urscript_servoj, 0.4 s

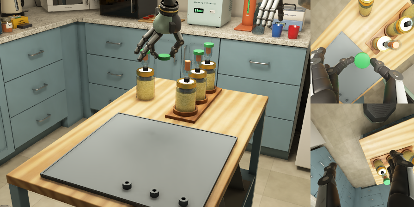R joints -36 135 38 111 -69 29 55, 492 -322 332, 0 0 -100, 0 100 0, 126, tips 0 -75 145, 23 74 147, 0 74 147, -23 74 147. L joints 114 30 -119 90 -61 14 -150, 641 164 265, 20 -12 -97, -52 -85 0, 38, tips 0 29 145, 23 -90 138, 0 -27 146, -23 -90 139. Torso joints 841. Base. Camera -146 1094 615, 61 -68 -40, -74 -67 1
servoj([-0.6343, 2.3492, 0.6599, 1.9454, -1.2009, 0.5034, 0.9561]) # right
rq_move(0) # right
set_thumb([0.000, -0.075, 0.145]) # right
set_index([0.023, 0.074, 0.147]) # right
set_middle([0.000, 0.074, 0.147]) # right
set_ring([-0.023, 0.074, 0.147]) # right
servoj([1.9879, 0.5290, -2.0821, 1.5655, -1.0586, 0.2450, -2.6245]) # left
rq_move(178) # left
set_thumb([0.000, 0.029, 0.145]) # left
set_index([0.023, -0.090, 0.138]) # left
set_middle([0.000, -0.027, 0.146]) # left
set_ring([-0.023, -0.090, 0.139]) # left
set_torso([0.841])
set_base([0.000, 0.000, 0.0000])

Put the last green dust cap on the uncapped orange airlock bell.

servoj([-0.6320, 2.3501, 0.6609, 1.9450, -1.2024, 0.5062, 0.9561]) # right
servoj([1.9753, 0.3622, -2.0608, 1.5496, -1.0089, 0.2719, -2.6415]) # left
rq_move(209) # left
set_thumb([0.000, 0.026, 0.144]) # left
set_index([0.023, -0.089, 0.139]) # left
set_middle([0.000, -0.022, 0.145]) # left
set_torso([0.840])
set_base([0.000, 0.000, -0.0002])
